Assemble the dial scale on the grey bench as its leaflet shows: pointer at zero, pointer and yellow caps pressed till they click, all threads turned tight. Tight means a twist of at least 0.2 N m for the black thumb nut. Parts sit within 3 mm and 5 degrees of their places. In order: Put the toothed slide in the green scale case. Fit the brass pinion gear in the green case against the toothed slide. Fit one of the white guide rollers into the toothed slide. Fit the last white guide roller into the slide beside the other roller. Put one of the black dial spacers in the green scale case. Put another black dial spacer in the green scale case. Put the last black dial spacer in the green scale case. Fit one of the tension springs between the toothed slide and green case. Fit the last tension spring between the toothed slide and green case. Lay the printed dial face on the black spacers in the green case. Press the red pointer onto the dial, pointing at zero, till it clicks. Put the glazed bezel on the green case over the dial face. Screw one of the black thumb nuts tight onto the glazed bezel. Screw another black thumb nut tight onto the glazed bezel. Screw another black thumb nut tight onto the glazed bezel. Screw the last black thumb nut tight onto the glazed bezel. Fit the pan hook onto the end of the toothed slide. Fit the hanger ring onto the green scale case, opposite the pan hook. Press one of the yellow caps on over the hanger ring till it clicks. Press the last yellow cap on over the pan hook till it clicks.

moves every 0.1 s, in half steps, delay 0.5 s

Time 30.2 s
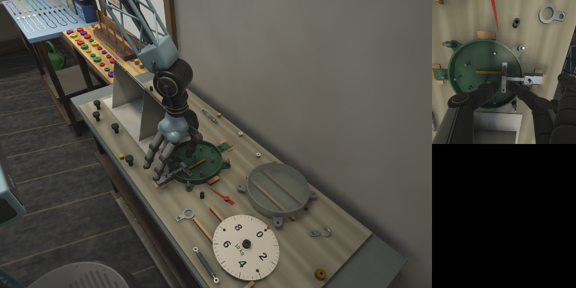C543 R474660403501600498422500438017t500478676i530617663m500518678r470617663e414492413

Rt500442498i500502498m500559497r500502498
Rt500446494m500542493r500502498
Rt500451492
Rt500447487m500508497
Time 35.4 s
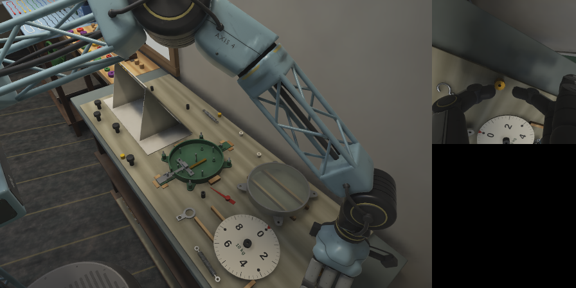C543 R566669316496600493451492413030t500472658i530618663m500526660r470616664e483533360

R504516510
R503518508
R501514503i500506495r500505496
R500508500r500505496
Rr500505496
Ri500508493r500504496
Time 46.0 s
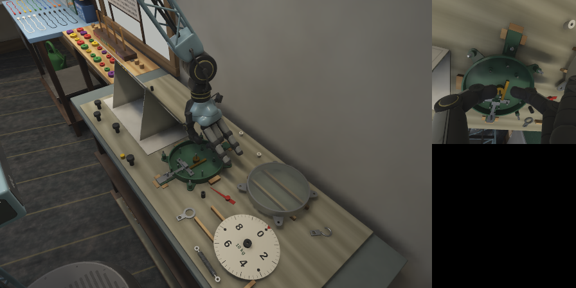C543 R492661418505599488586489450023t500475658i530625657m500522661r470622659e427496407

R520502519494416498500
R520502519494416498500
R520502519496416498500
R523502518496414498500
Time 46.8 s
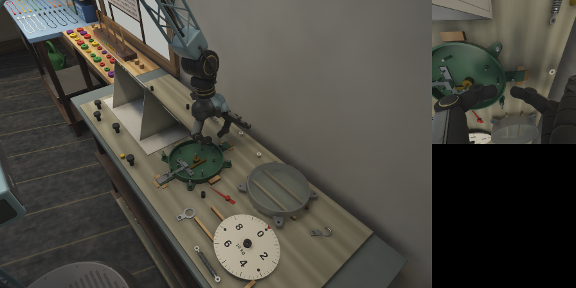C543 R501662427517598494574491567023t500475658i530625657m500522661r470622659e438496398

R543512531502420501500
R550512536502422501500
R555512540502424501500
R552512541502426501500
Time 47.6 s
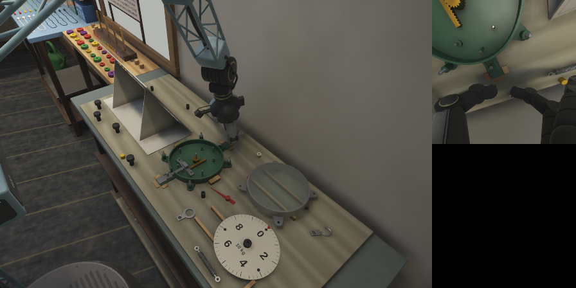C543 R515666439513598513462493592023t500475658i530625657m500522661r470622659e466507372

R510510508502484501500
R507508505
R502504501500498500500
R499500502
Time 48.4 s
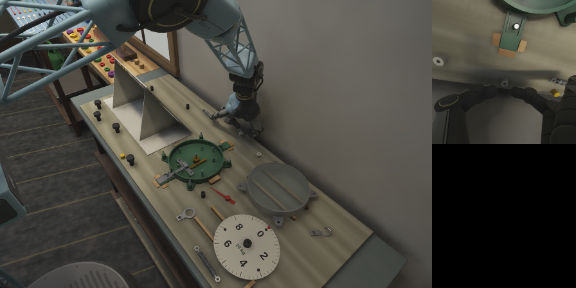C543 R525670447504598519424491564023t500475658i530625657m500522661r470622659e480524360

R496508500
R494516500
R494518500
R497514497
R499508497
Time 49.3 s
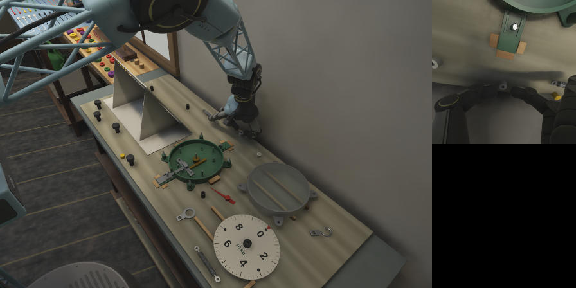C543 R524672447505598519424492564023t500475658i530625657m500522661r470622659e480525361

hold
Rt500504500m500495500r500503497
Rt500503500m500495500
Rt500503500m500495500
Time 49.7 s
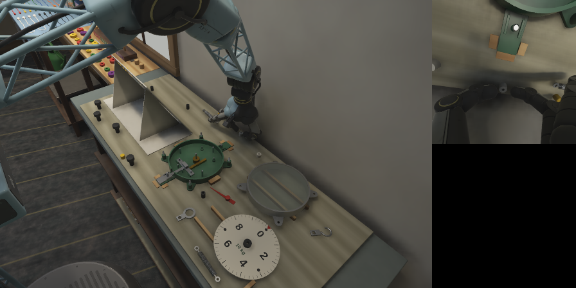C543 R524673447505598519424492564023t500475658i530625657m500522661r470622659e480525361

Rt500504500m500495500
Rt500504500m500495500
Rt500500499m500498498r500503497
Rt500502498i500497502m500495496r500501499
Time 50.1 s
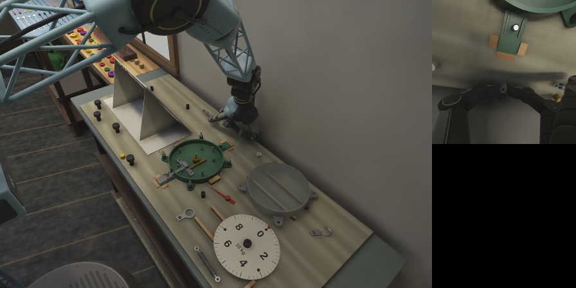C543 R524673447505598519424492564011t500481658i530625657m500516660r470621660e480525361

Rt500503496i500493506m500492494r500496503
Rt500504497i500492506r500493505
Rt500505497i500492506m500492496r500493505
Ri500492506r500496503
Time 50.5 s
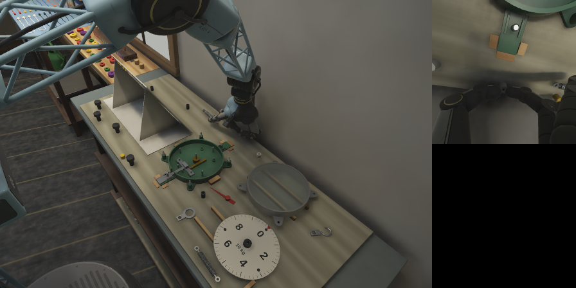C543 R524673447505598519424492564007t500483659i530625657m500513661r470621660e480525361

Ri500492505r500499500
Ri500492505r500501499
Ri500492505r500501499
R498490495i500492505
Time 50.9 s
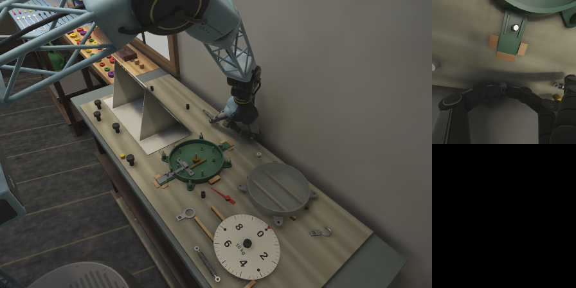C543 R524673447505598519424492564007t500482658i530618663m500512660r470612668e480525361

R493476486500498500500i500492505
R484458465500492500500i500492504
R472448437500486500500
R461446410500482500500
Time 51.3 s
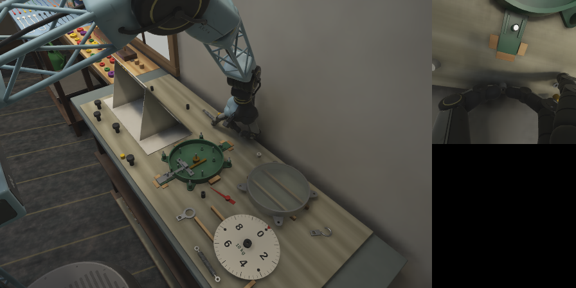C543 R524673447505598519424492564007t500482658i530609669m500512660r470605672e480525361

R452454396502478501500i500497501
R447466387499476502500
R445476382499476502500
R428490397499476502500
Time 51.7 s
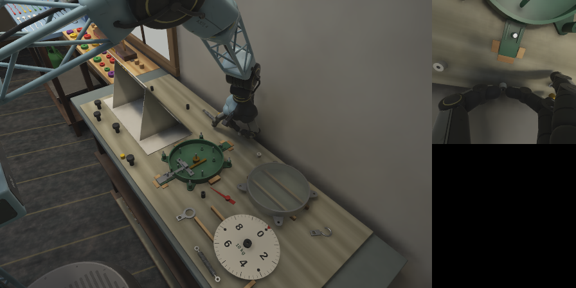C543 R522667442504598519421492561007t500482658i530599675m500512660r470603673e478517354

R404506423499474502500
R386518446499474502500
R382522455499474502500
R393520460499478502500
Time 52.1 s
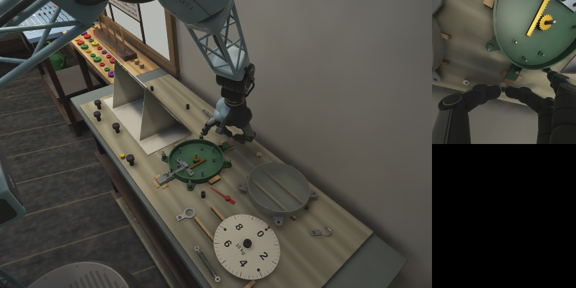C543 R512659420502598520413492548007t500482658i530595676m500512660r470603673e474504335

R414518467499482502500
R438516478499486502500
R458514487499490502500
R476514490
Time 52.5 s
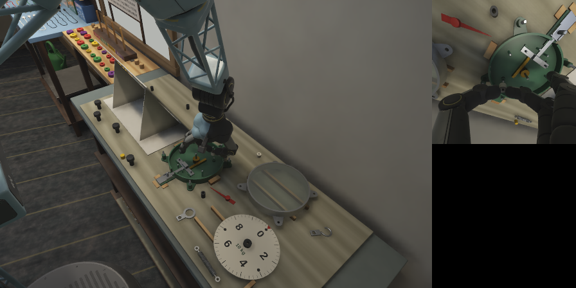C543 R495660406499598520406492533007t500482658i530595676m500512660r470603673e470498329

R487516495499498502500
R494516498
hold
hold
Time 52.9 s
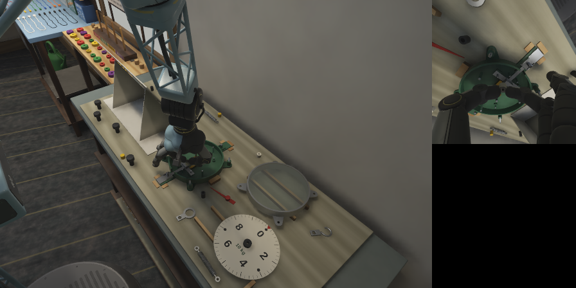C543 R475664399496598520402492519007t500482658i530595676m500512660r470603673e466493334

hold
hold
hold
R498500499
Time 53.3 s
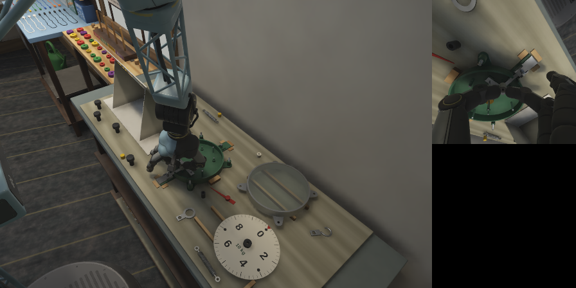C543 R473667398495598519402491518007t500482658i530595676m500512660r470603673e467494336

hold
R500500500
hold
hold
R498502499497500497500
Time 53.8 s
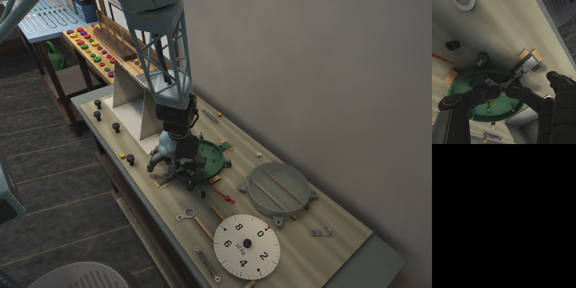C543 R473667398495598519402491518007t500482658i530595676m500512660r470603673e467494336

R498504499496500494500
R499504502
R502504501
R502504501
hold
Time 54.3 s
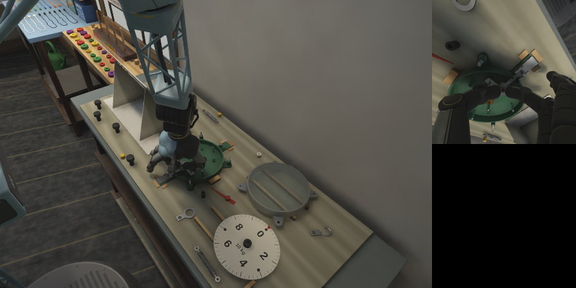C543 R473667397495598518402492518007t500482658i530595676m500512660r470603673e466494338

R498502504
R502504501
R500510500
R498514499
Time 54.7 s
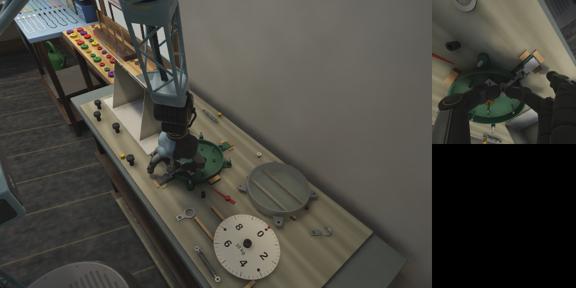C543 R473668398497598517402494518007t500482658i530595676m500512660r470603673e465493343

R498510499
R501504498
hold
hold
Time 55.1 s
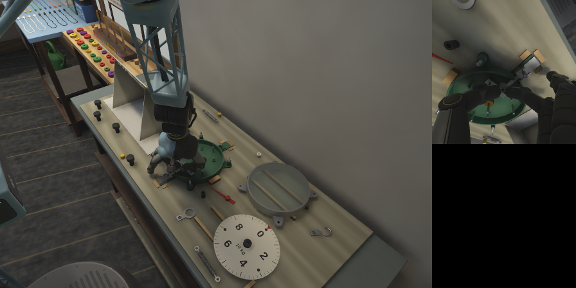C543 R473669398497598517402494518007t500482658i530595676m500512660r470603673e465493344

hold
Rt500503498m500496498r500502499
Rt500501500m500499500r500501500
Rt500499500m500501500
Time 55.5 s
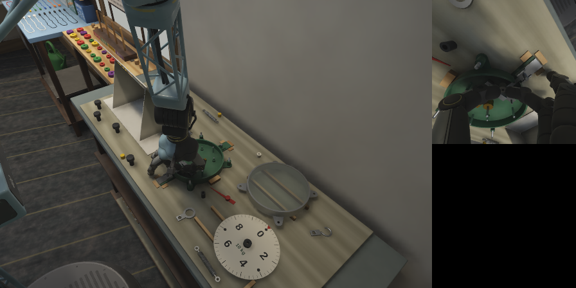C543 R473670398497598517402494518007t500482658i530595676m500512660r470603673e465494346

hold
Rt500498500m500502500r500499501
Rt500497500i500511494m500505500r500508495
Rt500499500i500520489r500513491
Ri500520488r500510493
Ri500515490r500512491
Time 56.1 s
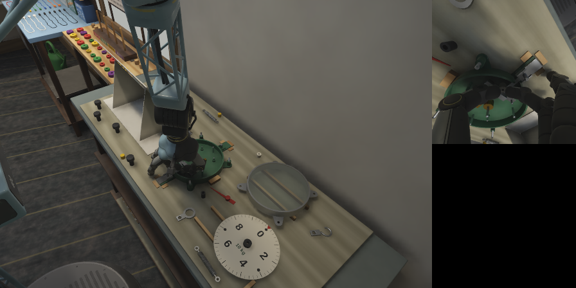C543 R473670398497598517402494518008t500482658i530595676m500513660r470604673e465494346

Ri500512491
Rr500509493
Ri500506495r500508493
Rr500505496
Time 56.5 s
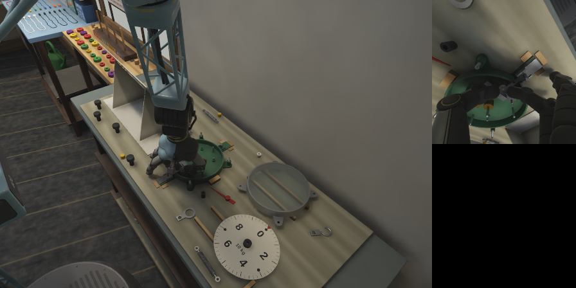C543 R473670398497598517402494518014t500479658i530608669m500517660r470612668e465494346

Rr500503497
Ri500501499
R504492502t500497500m500504500r500502498
R511478505497500503500t500496500
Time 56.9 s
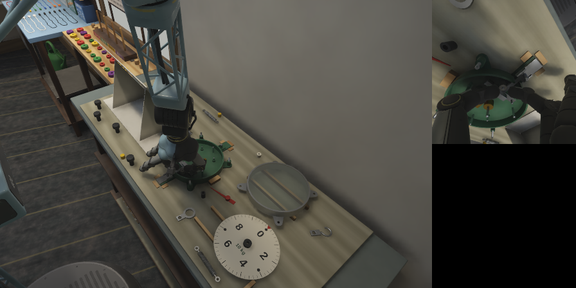C543 R473670398497598517402494518014t500480658i530622659m500518660r470620661e465494346

R528470510490502509500m500504500
R552472515480504516500e537536437
R574476524479506519500e540550460
R598476536487510516500e539552479
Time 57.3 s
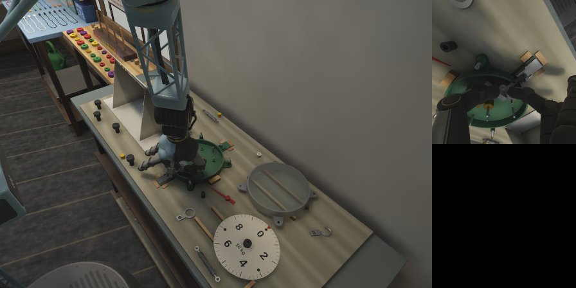C543 R473670398497598517402494518014t500480658i530624657m500518660r470622660e465494345

R614478539494512508500e534552490
R623484538497514503500e532550500
R622494540497516501500
R621504542500516500500
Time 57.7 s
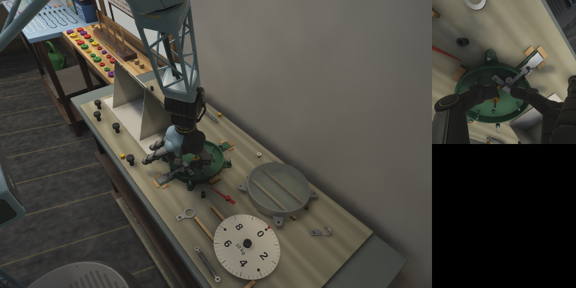C543 R480665400490599508403489520022t500476658i530624657m500522660r470623659e471500334

R621516537501514498500
R617524536502514496500
R603526534502512496500
R578526526501508498500
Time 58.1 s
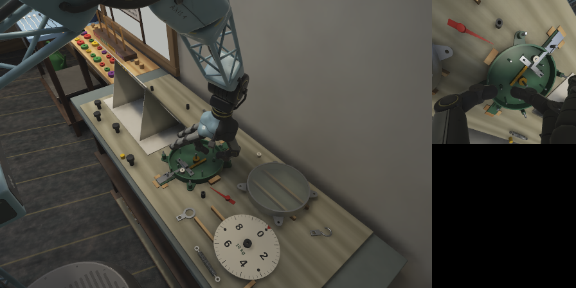C543 R504661408485599504406484530023t500476658i530624657m500522660r470623659e478511333

R553526518499506497500
R530524510500504496500
R515518506
hold
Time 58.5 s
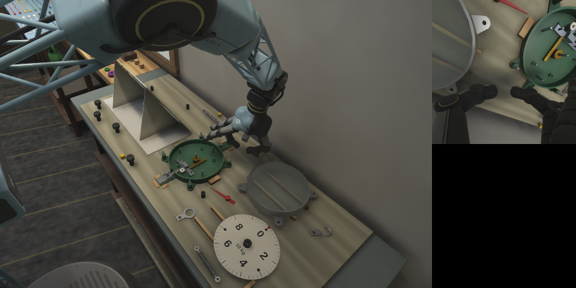C543 R529664416485599506410483539023t500476658i530624657m500522660r470623659e485526339

hold
hold
hold
hold
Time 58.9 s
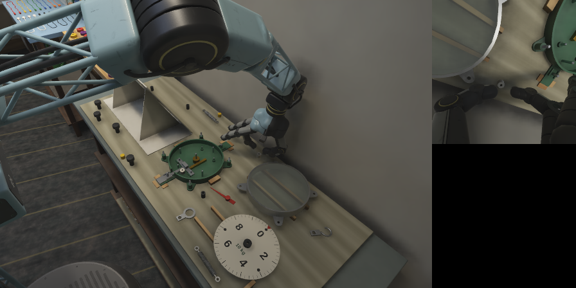C543 R539669419485599507411484543023t500476658i530624657m500522660r470623659e487534343

R497510501
R495518502
R496520500
R498514499
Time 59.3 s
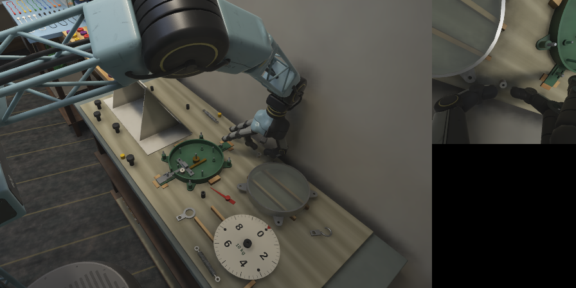C543 R539669419486599507411485543023t500476658i530624657m500522660r470623659e487534343

R500508500
hold
hold
Rt500504500m500498500r500502498
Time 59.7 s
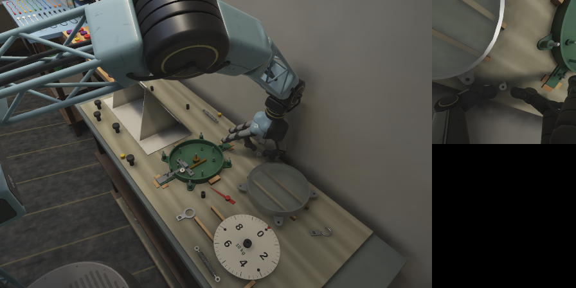C543 R539672420486599507411485543023t500476658i530624657m500522660r470623659e487535343

Rt500507500m500495500
hold
Rm500495500
Rt500503500m500495500
Rt500503500m500495500
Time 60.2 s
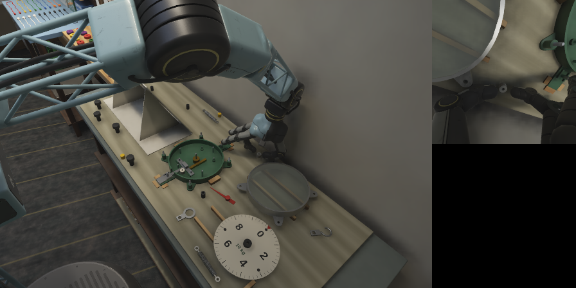C543 R538673420486599507411485543022t500476658i530624657m500522660r470623659e488536343

Rt500503500m500495500
Rt500499499m500499499
Rt500501498i500498502m500496497r500501499
Rt500503497i500493506m500493495r500497502
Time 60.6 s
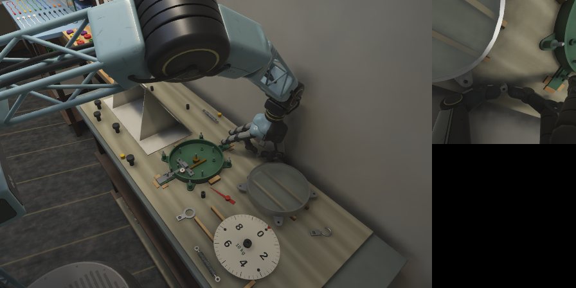C543 R538673420486599507411485543010t500482658i530624657m500516660r470622659e488536343

Rm500493496r500493506
Rt500505497i500492506m500492496r500492506
Ri500492506r500494504
Ri500492506r500495503
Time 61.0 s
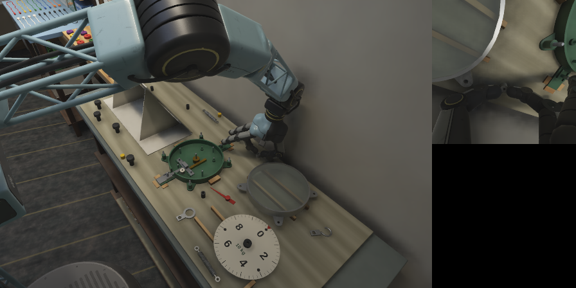C543 R538673420486599507411485543008t500483658i530624657m500514660r470622660e488536343

Ri500492505r500493504
R498496499i500492505r500492505
R493482497i500492505r500492505
R484464496i500492505r500493504
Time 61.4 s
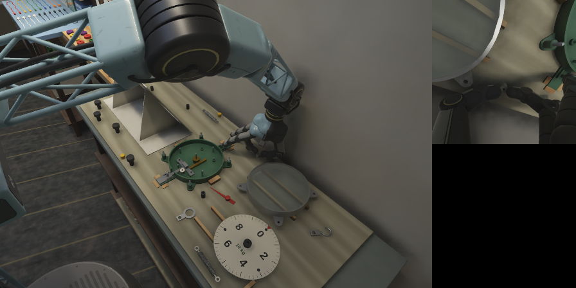C543 R538673420486599507411485543008t500483658i530615664m500514660r470612667e488536343

R462446493i500492505
R442430489
R424418484
R418412479r500498501e457404463
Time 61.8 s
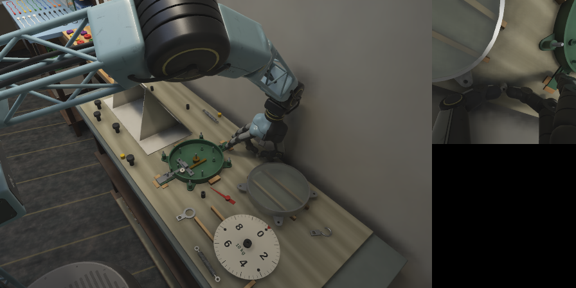C543 R538673420486599507411485543008t500483658i530607670m500514660r470605672e488536343

R415410480
R413408479
R413408481
R413408481
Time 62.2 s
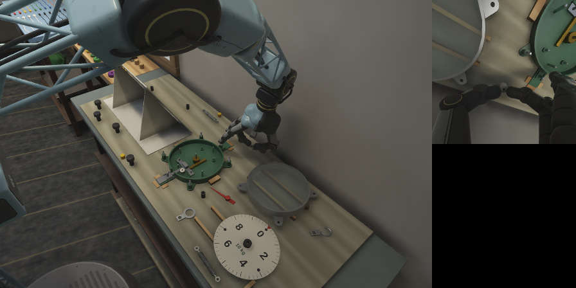C543 R527658417487599507411485543008t500483658i530598675m500514660r470600675e482519339

R413410481
R413410481
R411410480
R410414478
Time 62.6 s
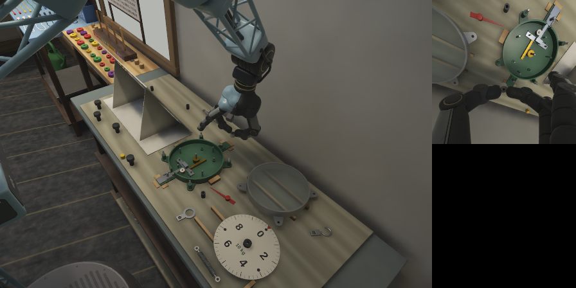C543 R509640413488599507411486543008t500483658i530598676m500514660r470598675e470498332

R401436476
R396470479
R418526483
R452574491
